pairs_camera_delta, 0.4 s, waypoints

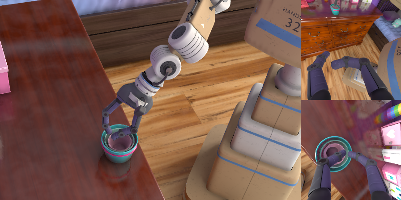R -105 79 1198, -60 72 34, -80 -51 -32, 3, tips 0 -20 146, 0 0 140. L 511 -63 1216, -84 26 47, 1 -87 50, 20, tips 0 -28 103, 0 -65 147. Camera 1023, 10 -68 -73

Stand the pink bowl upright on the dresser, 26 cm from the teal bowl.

R: position x=-1 y=+8 z=+13 rotation rx=-0.4 ry=+0.3 rz=-1.0 grip=-1 thumb thumb_x=+0 thumb_y=+1 thumb_z=+0 index index_x=+0 index_y=+0 index_z=+0 | L: position x=+0 y=+0 z=+0 rotation rx=-0.1 ry=+0.0 rz=+0.0 grip=-1 thumb thumb_x=+0 thumb_y=-1 thumb_z=+1 index index_x=+0 index_y=+0 index_z=+0
